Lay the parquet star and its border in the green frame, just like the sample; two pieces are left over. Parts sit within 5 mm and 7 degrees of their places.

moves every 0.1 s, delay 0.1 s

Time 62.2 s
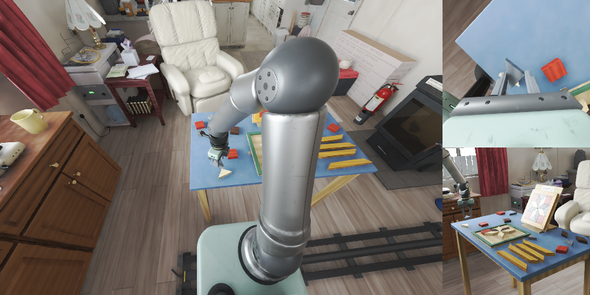C551 R503652355500600500545500589037e529524303

R556500525500527500500
R556500525500527500500
R556500525500527499500
R556501525500527499500
R555501525500527500500
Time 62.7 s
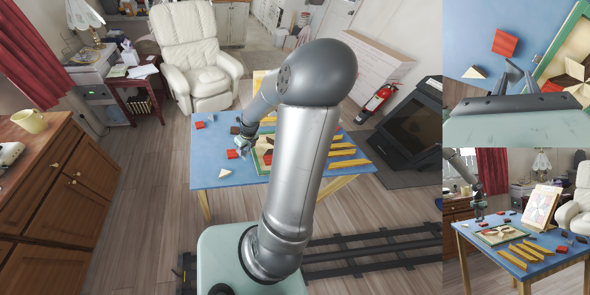C551 R533652369500600500584500555037e538526309

R551503523500525500500
R544505520500522500500
R530506514501515499500
R517507507501508499500
R506504503
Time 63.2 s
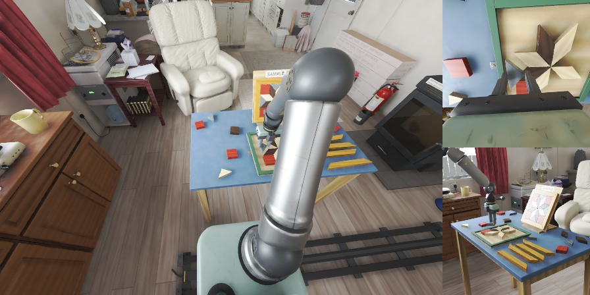C551 R558654381500600500599500515037e545532318

hold
hold
hold
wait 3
R500503499
R500506499500500501500
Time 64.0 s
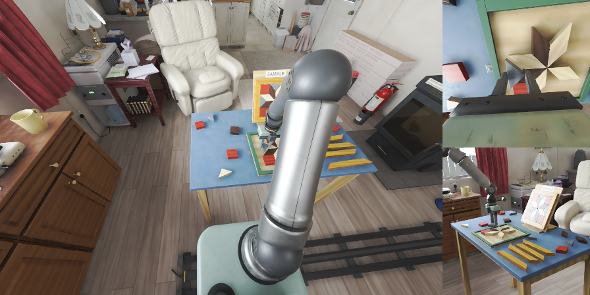C551 R560655382500600501599500512037e545532319

R500508499
R500509499
R501509500
R502508501
R502506501
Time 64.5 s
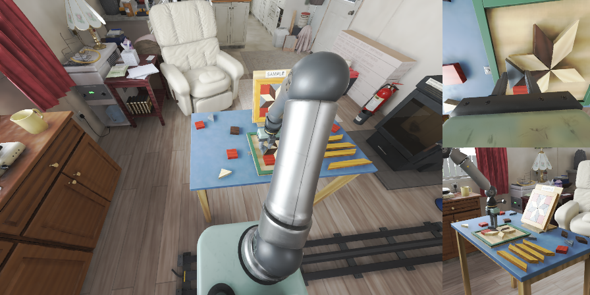C551 R560659381499600500599501512037e546534321

R502504500
R501502500
R500501500500500500510
R500500500500500500507
R500500500
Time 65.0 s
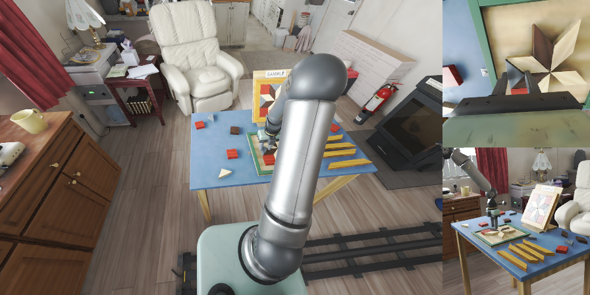C551 R561662381499600501599501512044e547535323

hold
hold
hold
R500493500
R496485502
R482482510500499500500
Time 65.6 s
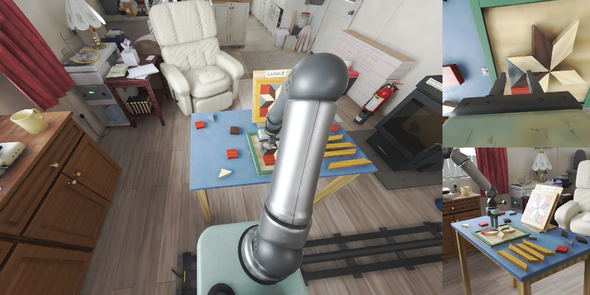C551 R561659381499600501599501512044e547535322

R466484519500498500526
R454488526500497500500
R448493529500496500500
R446497531500496500500
R445499530500496500500
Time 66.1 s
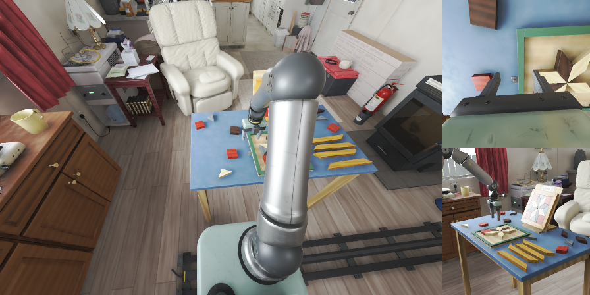C551 R538653394499600500598500517070e538535323

R445500530500496500500
R446501530500497500500
R446501530500497500500
R446500530500496500500
R446500531500496500500
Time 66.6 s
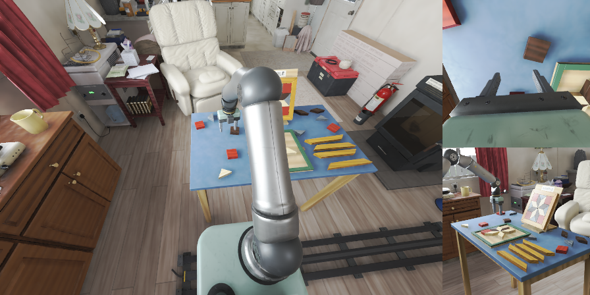C551 R508653410500600500597500524070e524545333

R446500531501496500500
R445501530501496500500
R446502529500497500500
R451505528500497500500
R457506525501497501500
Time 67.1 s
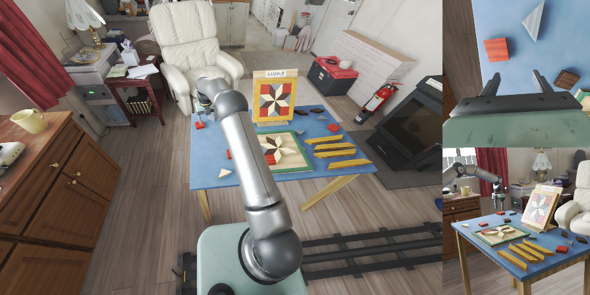C551 R478653426501600499595500531070e509566344

R470507518501498501500
R483507511
R493504505
hold
R500499501
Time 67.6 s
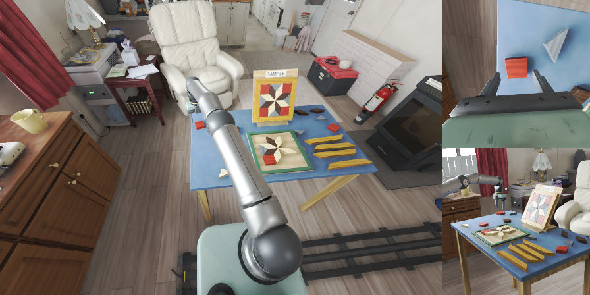C551 R467657432500600500594500533070e502588350

hold
hold
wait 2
R500500500500499500500
R500501500
R500505500
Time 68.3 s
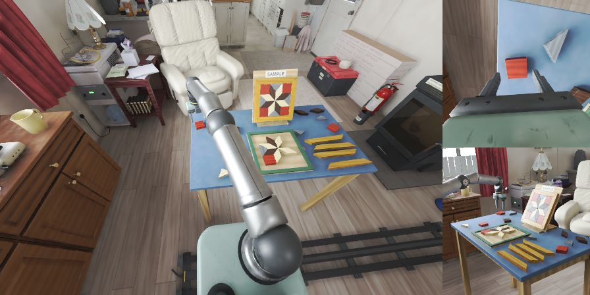C551 R466657432500600500594500534070e502587350

R501509500
R501513500
R500515500
R500514500
R500510500
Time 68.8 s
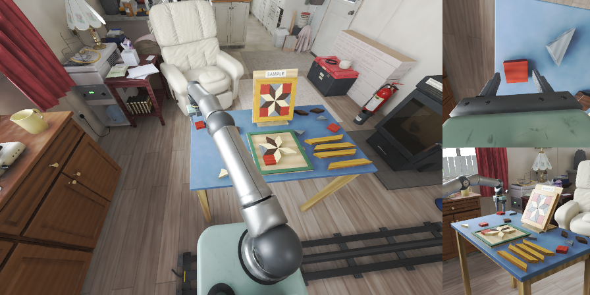C551 R467663432500600500594500534070e502589350

R500505501
hold
hold
R500500500500500500480
hold
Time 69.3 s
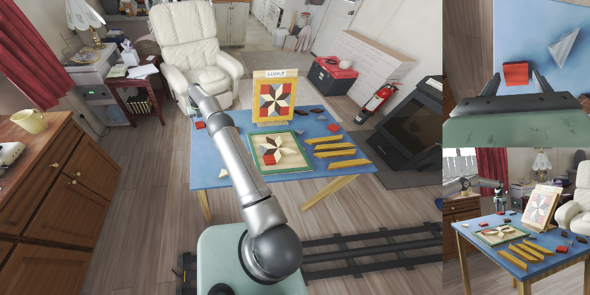C551 R467665433500600500594500534070e502591350

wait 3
R500500500500500500496
hold
hold
R500493499
R502485499
R512476496500501500500
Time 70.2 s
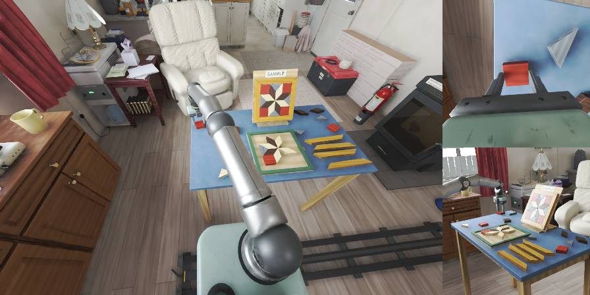C551 R467663432500600500594500534054e502590350

R524473491500502500500
R539477485500503500500
R551486481500503500500
R557494479500504500500
R557498479500504500500
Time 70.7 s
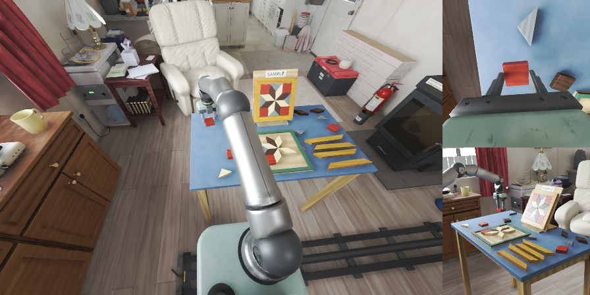C551 R486652426500600501596500530054e511566345

R557500479499504499500
R557500479499504499500e522474486
R556500479500504500500
R556500479500504500500
R557500479499504500500
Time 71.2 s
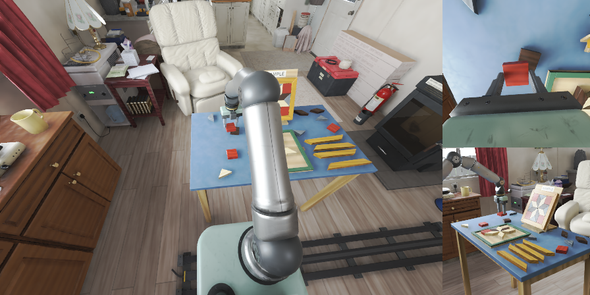C551 R518652414500600501598500522054e525549337

R557500479499504500500
R557500479500504500500
R555501479500503500500
R551502481500503499500
R544504484500503499500
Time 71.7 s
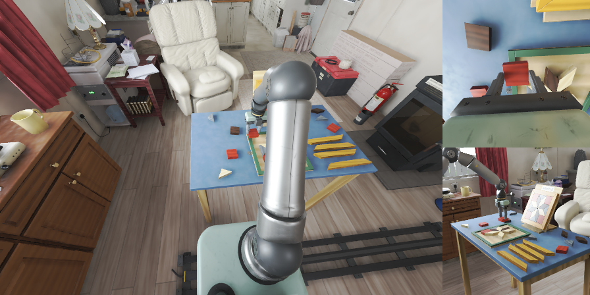C551 R549653403500600500599500515054e540541330

R530506489500502500500
R516508494499501500500
R506505498
hold
hold
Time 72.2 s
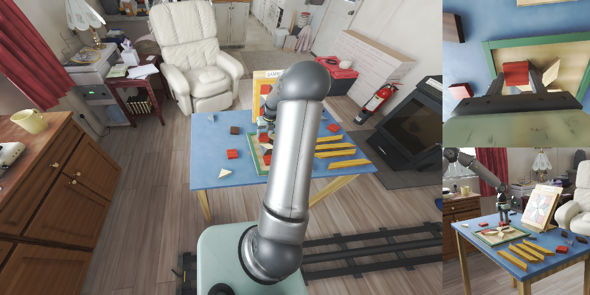C551 R561655399500600500599500512054e546541329

hold
R500500500
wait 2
R499502500
R499505500
R500508500
R500509500
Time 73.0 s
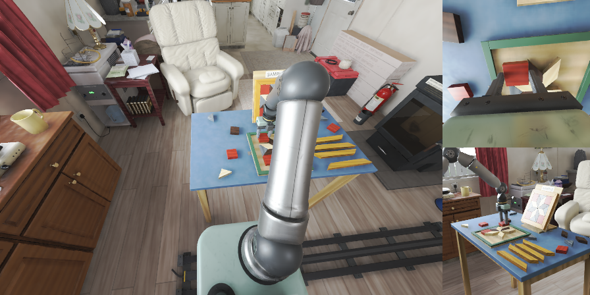C551 R560656399500600500599500513054e546541330

R500509499
R501509498
R502507498
R501504499
R500502499
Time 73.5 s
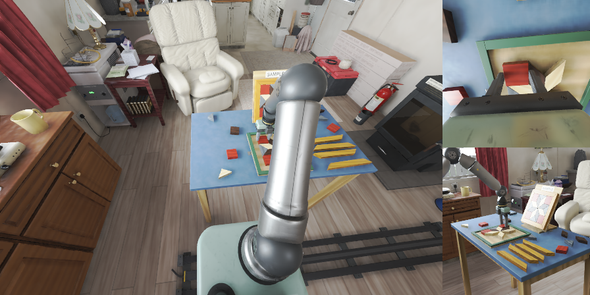C551 R561661399500600500599500513054e546543332

R500501499500500500510
R501501500500500500507
hold
R500500500
hold
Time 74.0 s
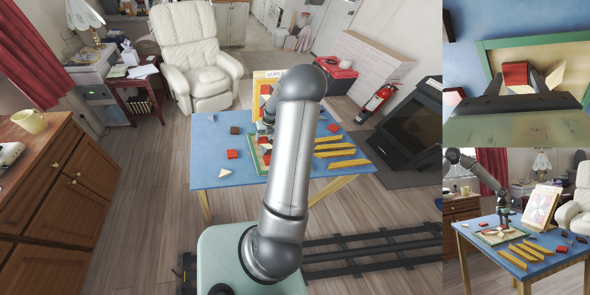C551 R561662398500600500599500513061e547543332

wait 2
R499492500
R496485503
R483482512502500500500
R468484523503500501493
R457488531504501501500
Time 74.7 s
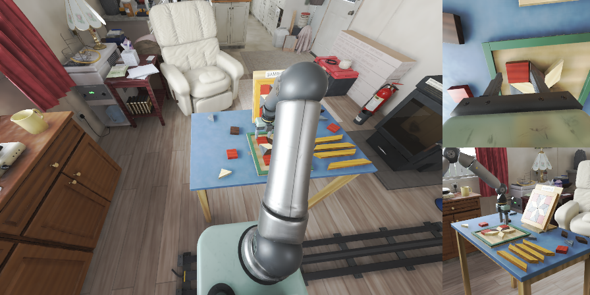C551 R558657401500600501599500513061e544542330

R452493535504501500500
R448497537505500500500
R448499537505500501500
R449500536505500501500
R449500536505500500500
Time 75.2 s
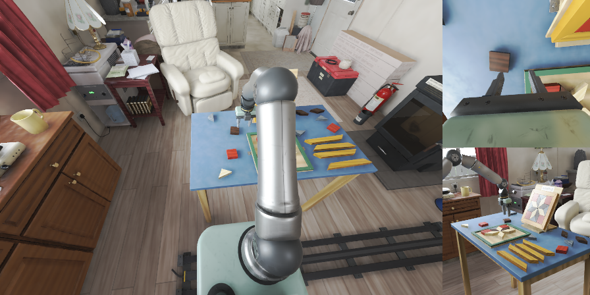C551 R531653419499600509599500512054e533548336

R449500536505500500500
R449500537505500501500
R449501537505500501500
R449502536505500501500
R453504533505500501500
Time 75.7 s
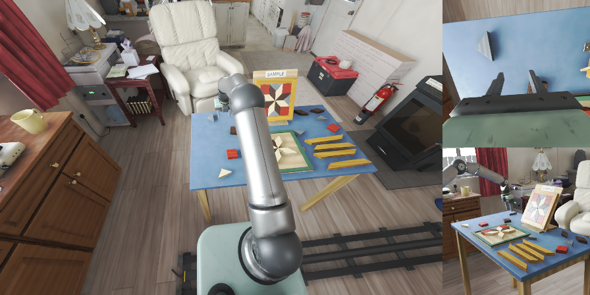C551 R502653439498598517599500512054e518563345

R459505529505500501500
R471506521
R483506513502499500500
R494503506
R498501502
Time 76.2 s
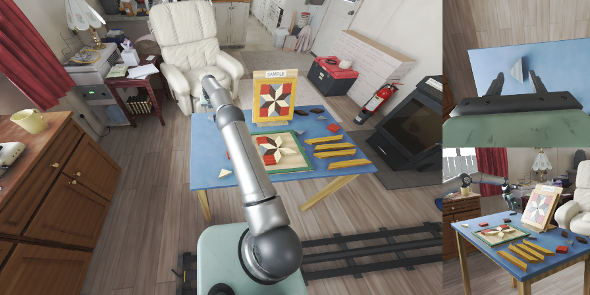C551 R483656452497597523599500512054e510585352

hold
hold
hold
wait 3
R500504500
R500510500
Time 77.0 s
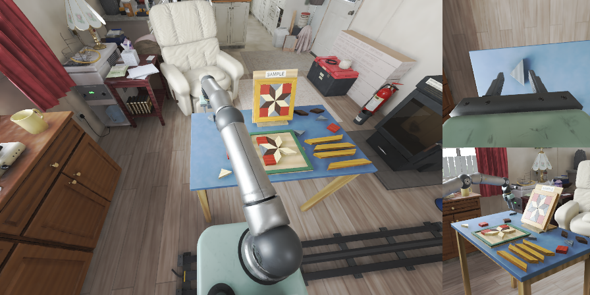C551 R483656452497597524599500512054e509586352

R500514500
R500515500
R500513500
R500510500
R500506500
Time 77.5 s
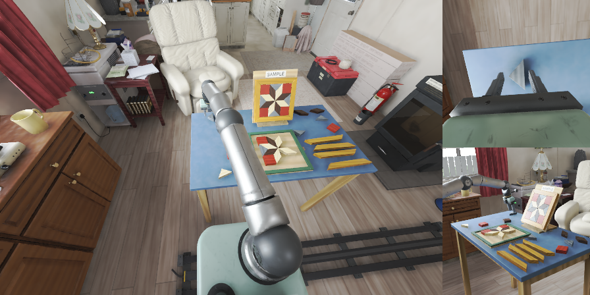C551 R483663452497597524599500512054e509589353

hold
hold
R500500500500501500479
hold
R500500500
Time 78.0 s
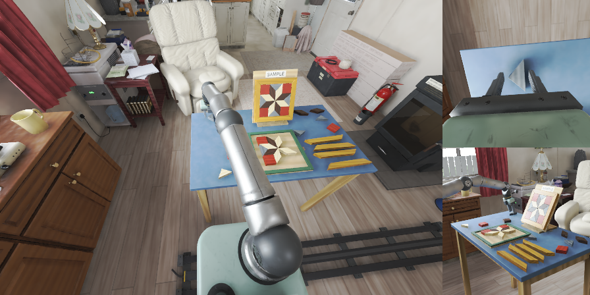C551 R483664452497597524599500512040e509590353

hold
hold
R500500500500500500495
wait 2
R500493500
R502486499500499500500
R509478495501495500500
R519474490500491500500
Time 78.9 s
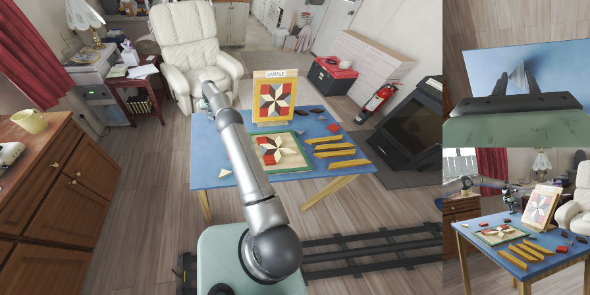C551 R483661452497597524599500512037e509588353

R533477483500485500500
R544486477500479500500
R549493473500476500500
R550497472499476500500
R550500472499475500500
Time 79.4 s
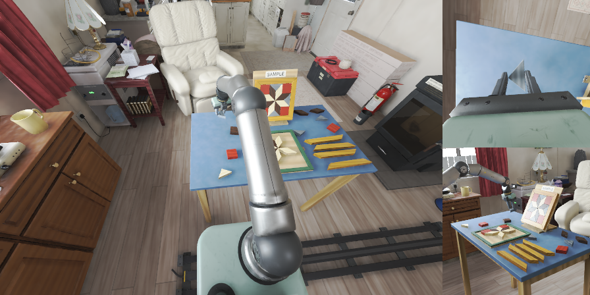C551 R502652443490597523590500543037e524563346

R550500473499475500500
R550500473500475500500
R550501472500475500500
R550500472500475500500
R550500473499476499500
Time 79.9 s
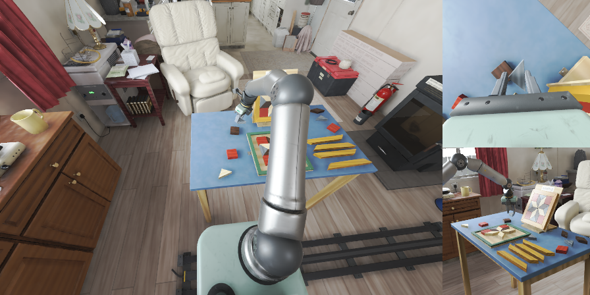C551 R530652428480597516561500579037e549552339

R551500473499475499500
R551501473500475500500
R551501473500475500500
R549502473500476500500
R545504475500478500500
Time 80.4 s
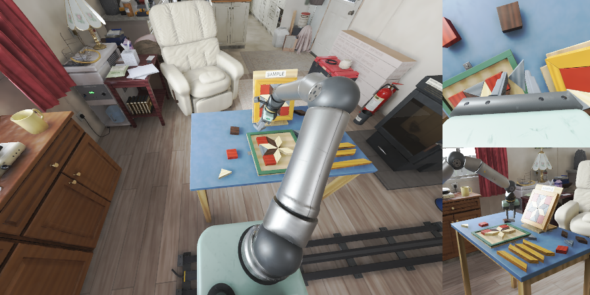C551 R558652413476597505518499598037e570550331

R538505479500481500500
R525507486500487500500
R513507493500493500500
R505504497
hold
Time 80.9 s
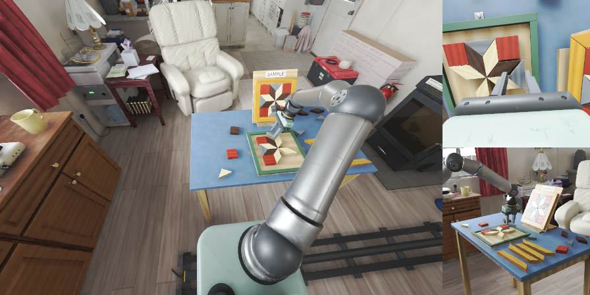C551 R576655403475597498488499599037e581552327

hold
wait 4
R500503500
R500506500499500501500
R500508500
R500508500500500501500
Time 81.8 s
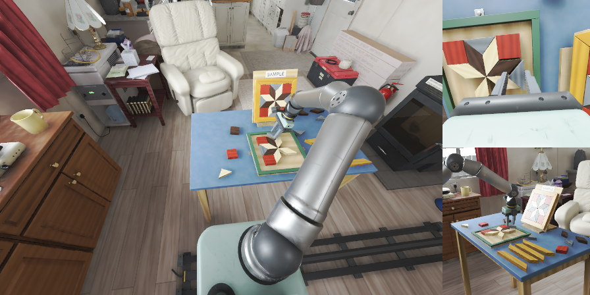C551 R576656403475597497488500599037e581553328

R500508499
R500509498
R500507498
R501504498
hold
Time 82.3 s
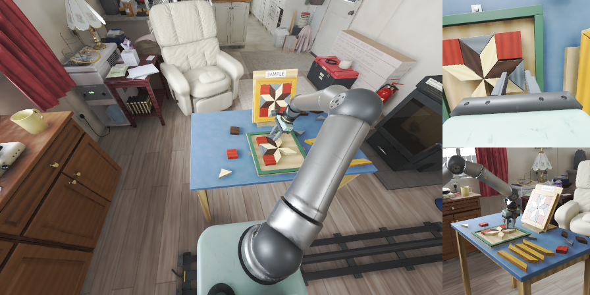C551 R576661403474597497488500599037e582555329

R500501499500500500510
R499501500500500500507
hold
hold
hold
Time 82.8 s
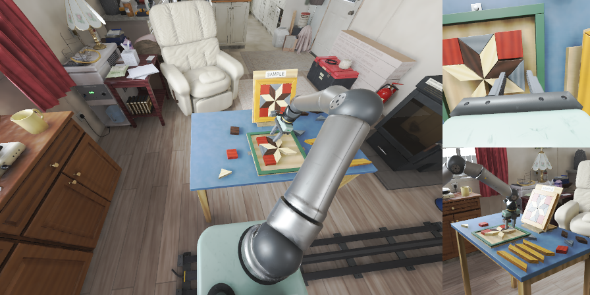C551 R576661402474597497488500599044e582555329

hold
R499493501500499499500
R496486504501498498500
R486484515504495491500
R475487527507490484506
R467493534510488481500
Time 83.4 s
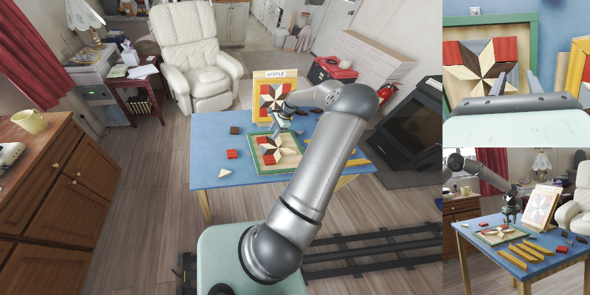C551 R572656407483599500482497598044e578552329

R469499534511489482500
R477503525508492486500
R485503516505495491500
R494502507503498496500
hold
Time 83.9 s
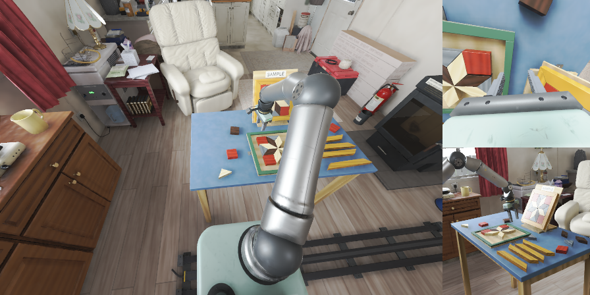C551 R559656420507599514465490593050e559550335

hold
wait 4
R501500500
hold
hold
hold
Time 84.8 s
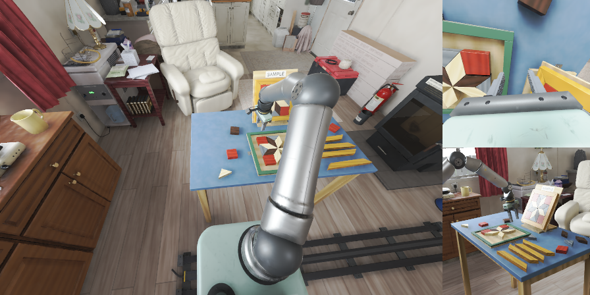C551 R559656420508599514465489593050e559550335

B500498500
B500492500
B500484500
B500476500
B500468500
B500461500
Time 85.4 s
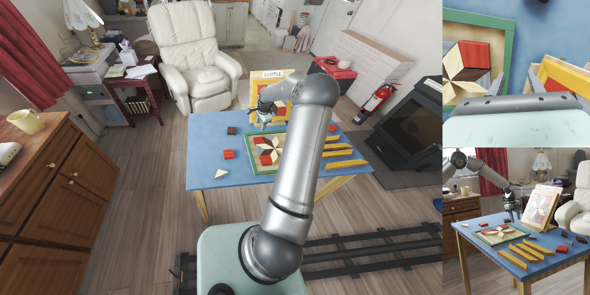C551 R559656420508599514465489593050e559550335

B500455500
B500449500
B501444500
B501439501
B500435501
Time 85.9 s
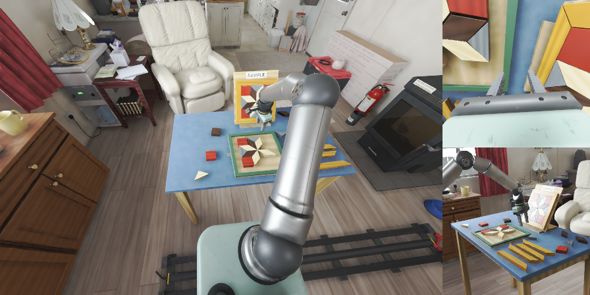C551 R559656420508599514465489593050e559550336

B500433500
B500431500
B500430500
B500431500
B500432500
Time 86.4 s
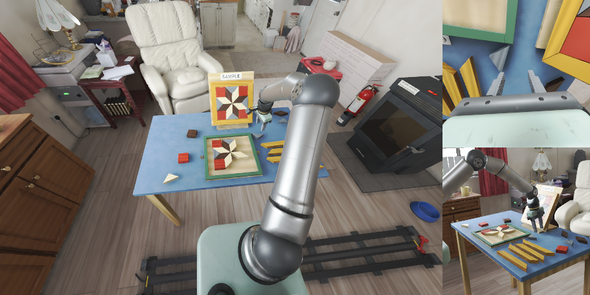C551 R559656420508599514465489593050e559550335

B501434501
B501437501
B499441500
B499446500
B501451500
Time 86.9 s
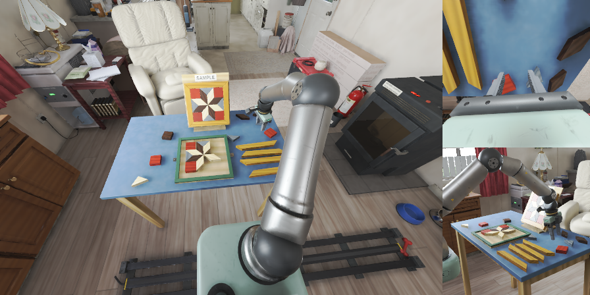C551 R559656420508599514465489593050e559550335

B501457500
B500464500
B500472500
B500479500
B500487500
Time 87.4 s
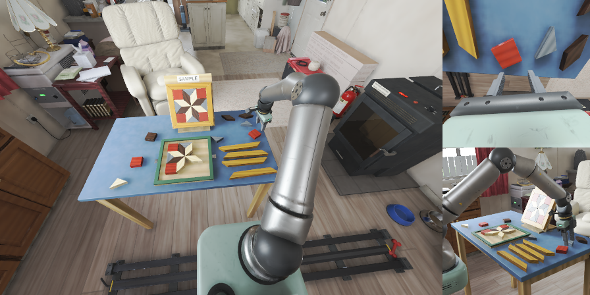C551 R559656420507599514465489593050e558550335

hold
hold
hold
hold
hold
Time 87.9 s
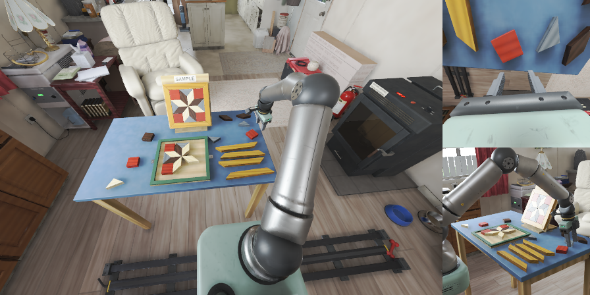C551 R559656420508599514465489593050e559550335

R497497506
R493495513
R486495525
R481496537
R475498547
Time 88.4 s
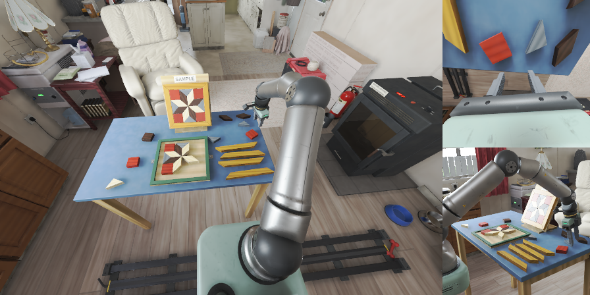C551 R555654428508599514465489593050e557553339

R473500550
R475503547
R479505542
R486506530
R492507518
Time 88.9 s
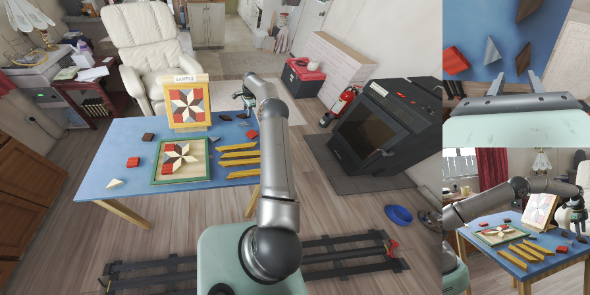C551 R541656452508599513465490593050e545580354

R497503509
hold
hold
hold
hold
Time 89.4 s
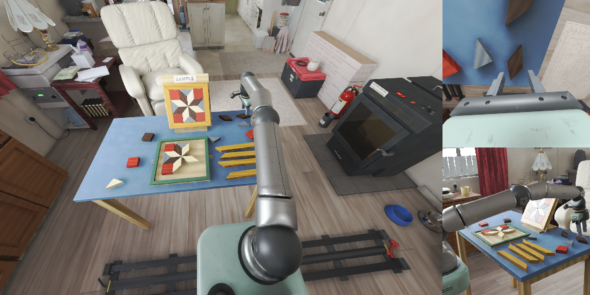C551 R540657456508599514465490593050e541590358

R500500500
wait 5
R499500500
hold
hold
hold
R500505501
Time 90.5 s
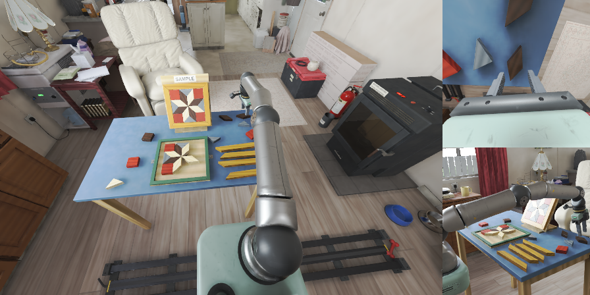C551 R540657456508599514465489593050e541589357

R500510501
R499514501
R500515500
R500513500
R500509500
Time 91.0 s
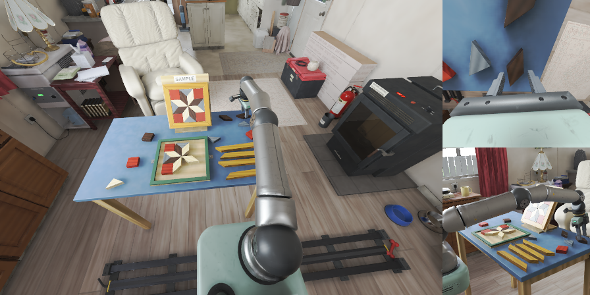C551 R540663456508599514465490593050e541593358

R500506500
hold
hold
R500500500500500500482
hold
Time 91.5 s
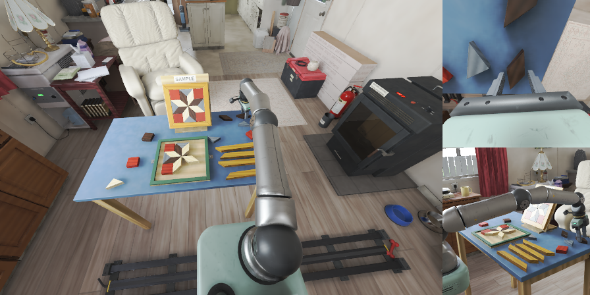C551 R540665456508599514465489593050e541594358

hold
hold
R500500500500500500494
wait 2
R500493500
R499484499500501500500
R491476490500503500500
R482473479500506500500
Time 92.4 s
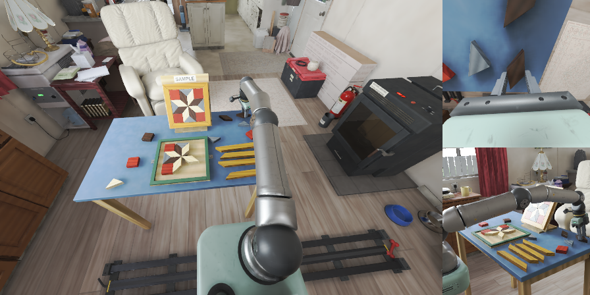C551 R539662456508599514466489593038e541592358

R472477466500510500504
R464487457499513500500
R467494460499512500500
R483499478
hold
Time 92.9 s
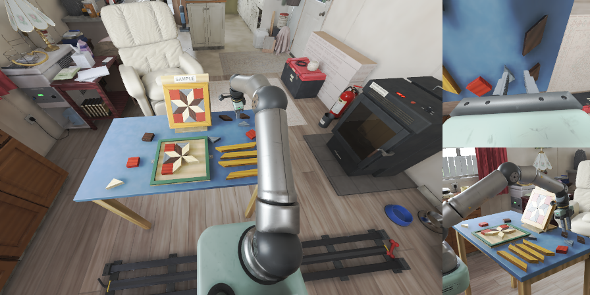C551 R525652438510599513483489598032e537563348

hold
hold
R504500505501500501518
R509500511501501502500
R517501520502502504500
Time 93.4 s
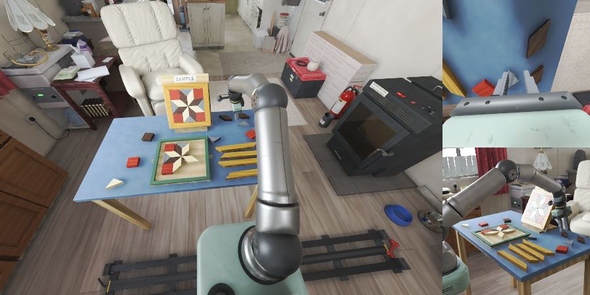C551 R525652437510599513485489598043e537563347

R523502528503502506500
R526505531504502507500
R523509529504502507500
R516511520503502505500
R509511510
